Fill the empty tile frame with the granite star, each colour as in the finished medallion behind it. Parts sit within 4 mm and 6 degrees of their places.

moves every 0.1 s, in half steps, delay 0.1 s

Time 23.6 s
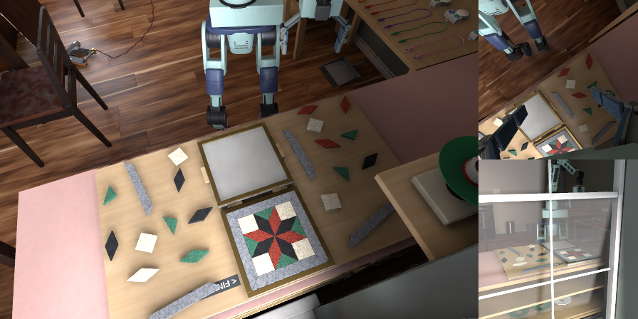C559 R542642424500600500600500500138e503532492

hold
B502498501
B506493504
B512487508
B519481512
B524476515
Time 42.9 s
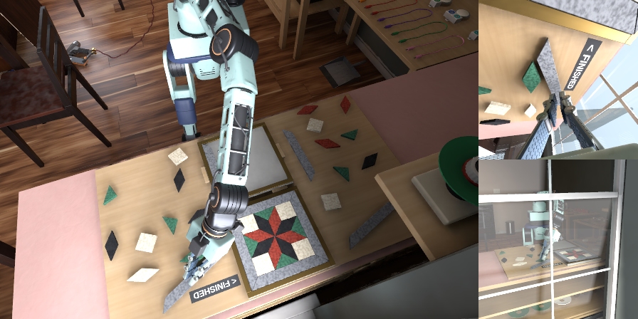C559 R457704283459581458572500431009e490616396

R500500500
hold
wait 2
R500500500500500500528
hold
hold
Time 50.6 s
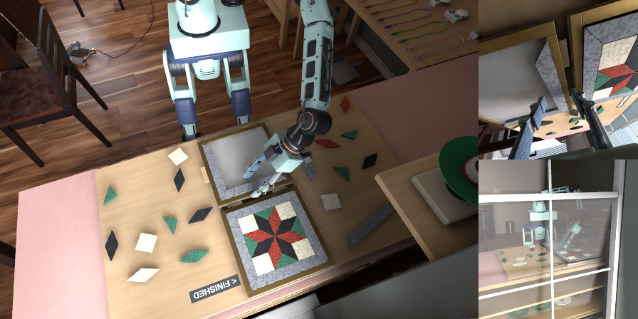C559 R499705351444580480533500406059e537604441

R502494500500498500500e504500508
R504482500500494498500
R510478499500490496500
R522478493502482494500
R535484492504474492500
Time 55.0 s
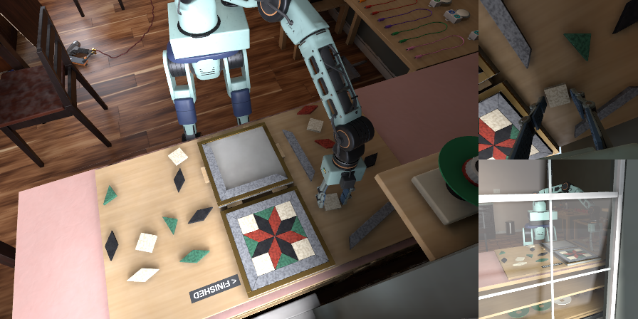C559 R559709337503599483599500513059e519599417

hold
hold
hold
hold
R500490500
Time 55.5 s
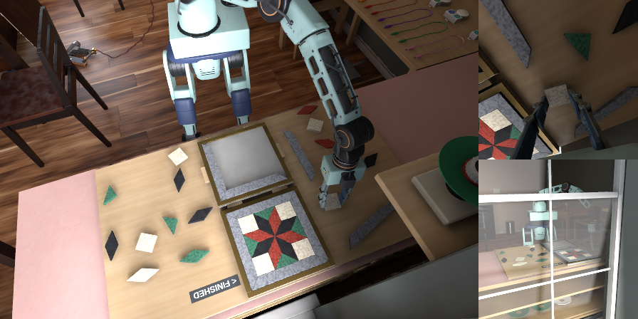C559 R559709337503599483599500513048e519599417

R500476500
R490460503500498500500
R474450506500496500500
R449454513500494500500
R423470517500494502500e475428515
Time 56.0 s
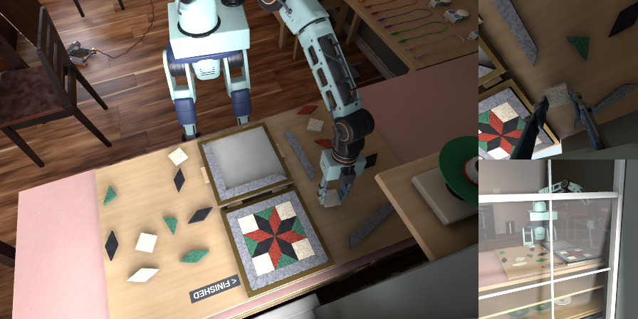C559 R556702338503598483599500515048e517590418

R407486521500494502500e467432510
R403496522502494500500e460440502
R403500522502494500500e454448497
R401502522502494502500
R403500522500494502500
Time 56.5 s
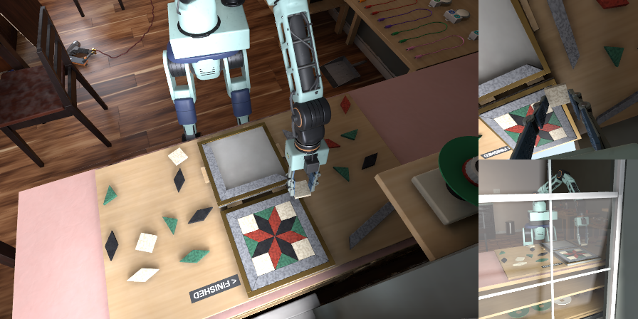C559 R532698343504598483598499521048e507572420

R405500522500494500500
R403500522502492502500
R401500522502492502500
R402500524502494500500
R400500524500494500500
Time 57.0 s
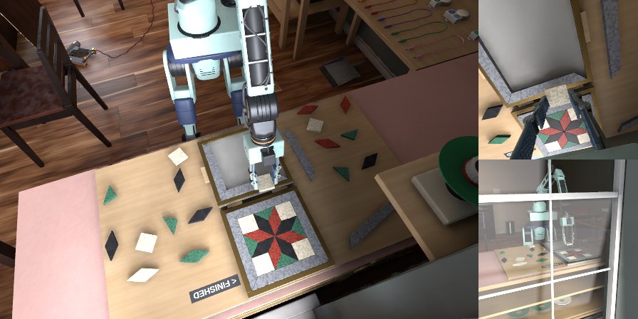C559 R506698350505598483596500528048e491561418

R411504521500494500500
R425508518502494502500
R449512511
R476516505
R494514502500500500500
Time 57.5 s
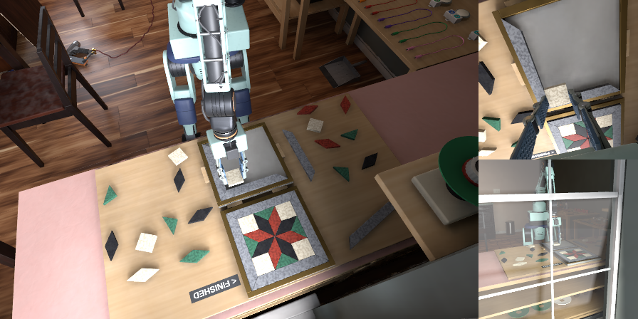C559 R484699355506598484594500533048e476557416

R500506500
hold
R500500500
R500500500
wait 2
R500500500
R500502502
R500506502
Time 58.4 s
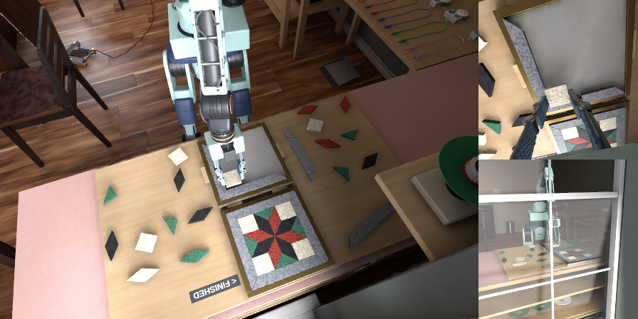C559 R483701355506598484594500533048e475558415

R500510500
R500510500
R500510500
R498508500
R496504496
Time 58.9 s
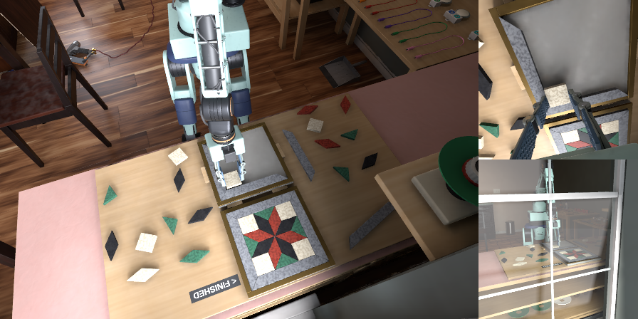C559 R483704356506598484594500533048e475559413

R496500494
hold
R500500498
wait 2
R500500500500500500510
R500500500500500500508
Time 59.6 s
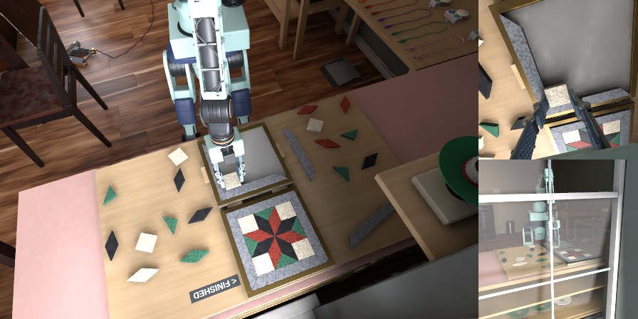C559 R482704355506598484594500533048e475560413

hold
hold
R504494500
R512482501500498500500
R532478504502496500500
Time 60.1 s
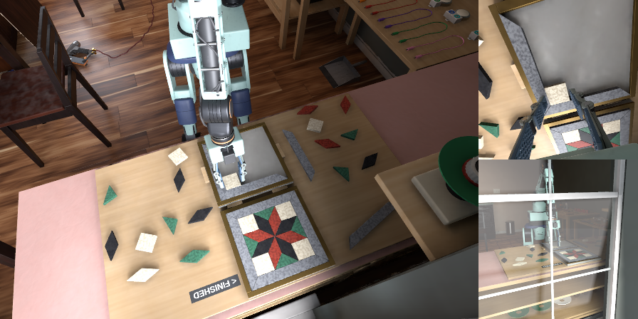C559 R483704355506598484594500533056e475560413

R558484507504494502500
R580492507504492502500
R599496512504490502500
R607498512506490502500
R611500513506488502500
